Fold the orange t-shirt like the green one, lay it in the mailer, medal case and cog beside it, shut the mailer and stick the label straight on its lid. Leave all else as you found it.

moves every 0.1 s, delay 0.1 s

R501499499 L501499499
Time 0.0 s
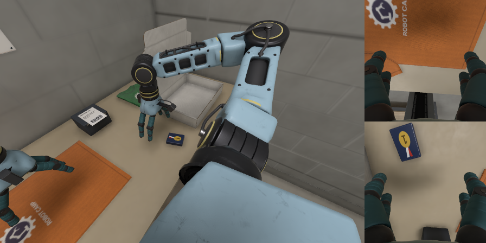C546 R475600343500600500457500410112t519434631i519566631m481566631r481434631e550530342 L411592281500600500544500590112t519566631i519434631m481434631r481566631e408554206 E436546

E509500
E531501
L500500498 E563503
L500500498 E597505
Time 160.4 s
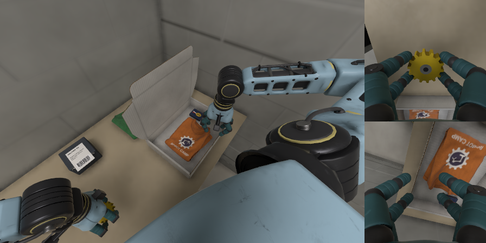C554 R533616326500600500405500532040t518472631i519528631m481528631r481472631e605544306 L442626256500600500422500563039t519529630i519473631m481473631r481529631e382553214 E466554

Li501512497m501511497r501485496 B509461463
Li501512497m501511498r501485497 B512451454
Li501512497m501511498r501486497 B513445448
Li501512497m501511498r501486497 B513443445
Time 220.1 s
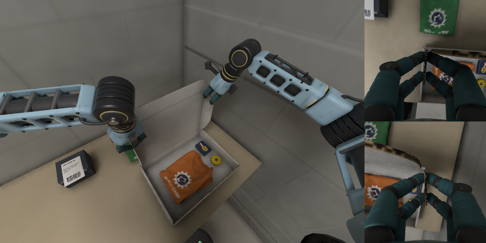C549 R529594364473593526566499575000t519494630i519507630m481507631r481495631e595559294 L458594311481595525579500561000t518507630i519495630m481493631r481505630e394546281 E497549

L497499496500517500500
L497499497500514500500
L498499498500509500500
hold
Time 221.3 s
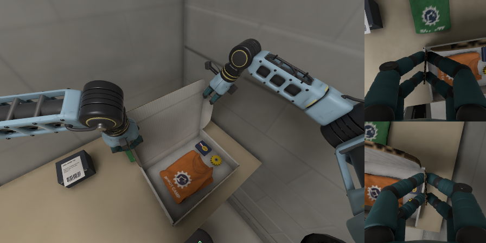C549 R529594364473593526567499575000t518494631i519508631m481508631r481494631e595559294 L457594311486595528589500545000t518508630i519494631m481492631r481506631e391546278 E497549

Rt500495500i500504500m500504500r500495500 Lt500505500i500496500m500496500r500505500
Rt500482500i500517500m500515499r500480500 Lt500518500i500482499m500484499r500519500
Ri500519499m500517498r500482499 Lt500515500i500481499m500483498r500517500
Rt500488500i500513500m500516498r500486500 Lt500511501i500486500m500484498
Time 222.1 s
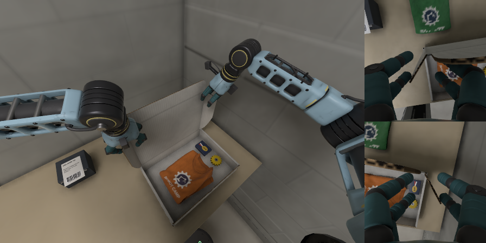C549 R529594364472593526567499575034t519475631i519526631m481532630r481475631e595559294 L457594311485595528589500545034t518525631i519475631m481468630r481525631e391546278 E497549

R502481498t500498500i500501500m500496501r500498500 L501486496500502500500t500493498i500508498m500509500r500491498
R502473498499498499500m500495501 L502480496t500496499i500505499m500506500r500494499
R502470497499497499500t500495500i500504500m500499501r500495500 L501477495500503500500i500502500m500503500r500498500
R501468497498495499500i500504500r500496500e493483506 L501476496500504499500t500503501i500497501r500503501e499488497
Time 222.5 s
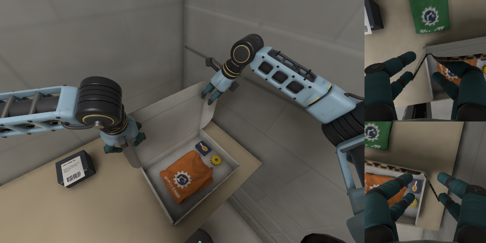C549 R529589363472593525566499576036t519473631i519526631m481529631r481474631e594557295 L458590310486595528590500544024t518520630i519480630m481473630r481519630e391544277 E497549

R500468497498492499500t500496500i500505500m500502500r500496500 L500475496499505499500t500506500i500493501m500498500r500508501
R497467496498489500500i500503500m500502500 L498473496498507499500t500509501i500490501m500496501r500511501
R495466495498487500500t500498500i500503500m500503500r500497500 L497472496497509499500i500493501m500497501
R493467494498486500500 L496471496497510499500t500506501i500493501m500496501r500507501
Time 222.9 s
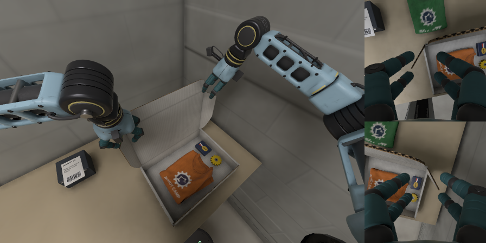C549 R529579363471593521559500581045t519469631i519530631m481530631r481470631e592552296 L457583309488595528592500539038t518527631i519473631m481471631r481526631e390541276 E497549

R492469492497486500500t500498500i500503500m500503500r500497500 L496472495497511499500t500505500i500495500m500496500r500505500
R492473491497485500500i500502500 L497473496496511499500r500504500
R491478491498484501500t500498500i500502500m500503500r500498500 L497475497496512499500t500504500i500495500m500496500r500505500
R489483491499482502500t500498500i500502500m500502500r500498500 L499478499495515500500m500497500
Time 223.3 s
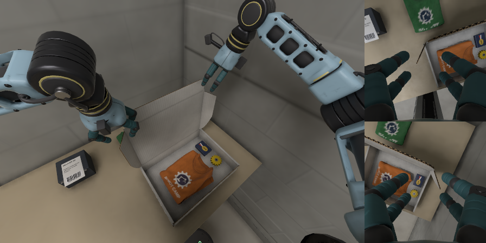C549 R527570361468594513546503589049t519467631i519533631m481533631r481467631e588548298 L457574308493596525596500528049t518533631i519468631m481468631r481532631e389539274 E497549

R487487491499479504500t500498500i500502500m500502500r500498500 L501480501495518501500t500504500i500495500m500495500r500505500
R484489491499477505500t500498500i500502500r500498500 L504482505494520501500
R482490491499476506500t500498500i500502500m500502500r500498500 L506483507494521501500t500505500i500495500m500495500r500505500e508492506
R480492491499476506500i500502500r500498500 L508485510493522501500e509490507
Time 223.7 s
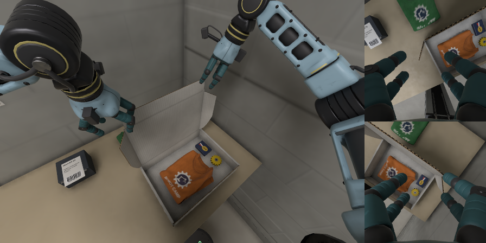C549 R523566358463593505525505597053t519465631i519534631m481535631r481465631e584547300 L457568309496598521600502510057t518537631i519463631m481463631r481537631e390537275 E497549

R478492491500476506500t500498500i500503500m500503500r500498500 L510486512493522501500t500505500i500495500m500495500r500505500e512488509
R476493491500476506500i500502500m500502500r500498500 L511488512493522502500t500503500e514489511
R476495491500476506500t500498500i500502500m500502500r500498500 L511490512494522502500t500504500i500496500m500495500r500504500e515489511
R476497491500477507500 L511493511495523502500m500497500e514491510
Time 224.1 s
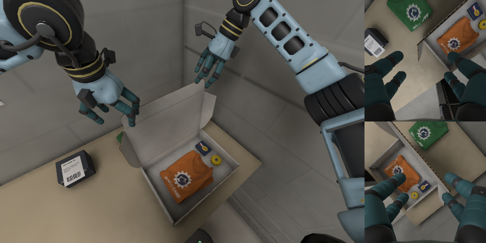C549 R516563355457590494499507600057t519463631i519537631m481537631r481464631e578546302 L460564312499599513599503486067t518542631i519459631m481459631r481541631e394533278 E497549

R477498491499478507500 L511495510495523501500t500503500i500496500m500496500r500504500e513492509
R478500491499480509500 L512498509496524501500e513494509
R478503491498482510500t500501500i500499500m500499500 L512498508496525501500t500503500i500496500m500497500r500504500e513496510
R479507491497483511500 L512499507497525501500e513495509
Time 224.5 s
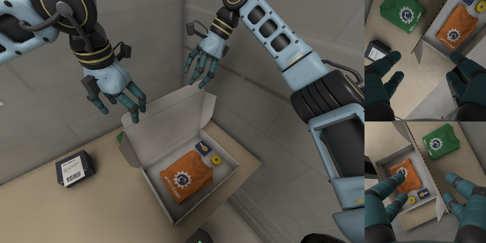C549 R508563353453587482476507597059t519462631i519537631m481537631r481463631e571546303 L463562316500600508592503462073t518545631i519455631m481455631r481545631e398531280 E497549

R479510492497484511500i500498500m500498500r500502500 L513500506497525501500t500503500i500497500m500497500r500503500e513492507
R480513492496484511500i500499500m500499500r500501500 L514500506497525501500e514493508
R480514492496485511500t500501500i500499500m500499500 L514500505497525501500t500503500i500497500m500496500r500503500
R481515492496486511500t500505500i500494500m500494500r500506500 L515499504497526501500
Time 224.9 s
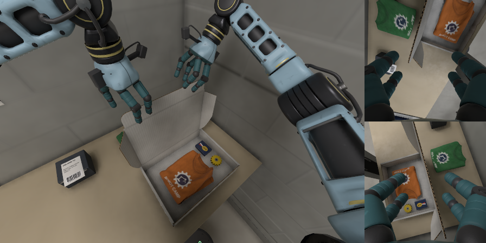C549 R502566351448580470458506591057t518463631i519536631m481536631r481463631e565549304 L467563318500600504579502438079t518548631i519452631m481453631r481548631e402529283 E497549

R483517493496487511500i500495500m500495500r500505500 L514500503497524501500e515497509
R485518493496489511500t500505500i500491499m500492499r500509499 L511499502498518500500e512496506
R487519493496491510500t500512498i500481496m500481496r500519496
R488522492496493509500t500502500i500497500m500496500r500504500
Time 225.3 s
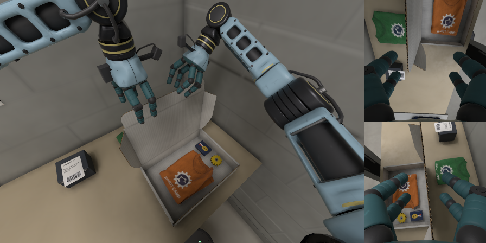C549 R496571349444572459446505584045t519468631i519530631m481530631r481470631e560552305 L471562319500600500562500421083t518549631i519451631m481450631r481549631e406528285 E497549

R489522492496494508500t500510498i500487497m500486497r500513497
R492517494497496506500t500498501i500506502m500506502r500494502
Rm500506501
R499504497
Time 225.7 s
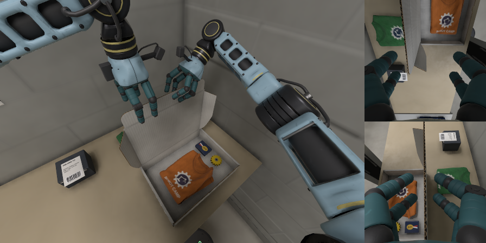C549 R493577347441565453440503580030t519475630i519522630m481521630r481478630e557556304 L471562319500600500560500420083t518549631i519451631m481450631r481549631e406528285 E497549

hold
hold
hold
hold
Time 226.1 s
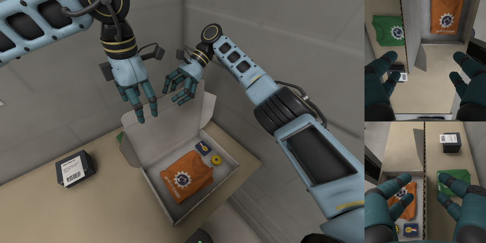C549 R493577347440565453440503580039t519472631i519527631m481528631r481472631e557556304 L471562319500600500560500420083t518549631i519451631m481450631r481549631e406528285 E497549

hold
hold
R502499497
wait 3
R500500498
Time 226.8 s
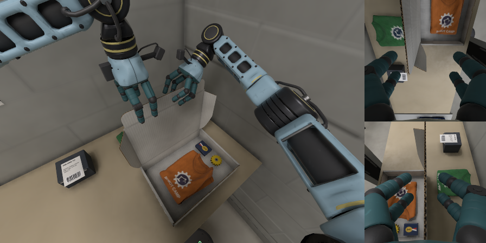C549 R493577347440565453440503580039t519472631i519527631m481528631r481472631e558557304 L471562319500600500560500420083t518549631i519451631m481450631r481549631e406528285 E497549

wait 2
Rt500510500i500495500m500490500r500505500
hold
Rt500505500i500495500m500495500r500505500
Rt500503500i500495500m500496500r500505500
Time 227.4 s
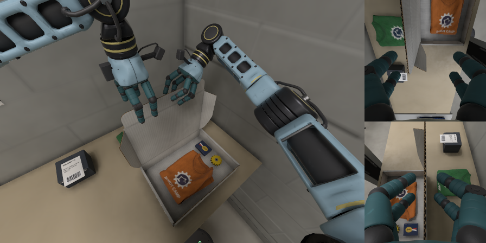C549 R493578347440565453440503580026t519481631i519523631m481520631r481477631e558557304 L471562319500600500560500420083t518549631i519451631m481450631r481549631e406528285 E497549

Ri500495500r500505500
Rt500504499i500495499m500495499r500505499
Rt500501500i500497500m500499500r500503500
hold
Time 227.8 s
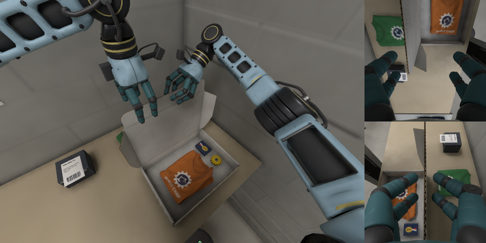C549 R493578347440565453440503580019t519483631i519518631m481517631r481482631e558557304 L471562319500600500560500420083t518549631i519451631m481450631r481549631e406528285 E497549

Rt500504500i500496500m500496500r500504500
Rt500504500i500495500r500505500
Rt500504500m500496500r500505500
Rt500504500i500496500m500496500r500505500
Rt500504500i500496500m500496500r500505500
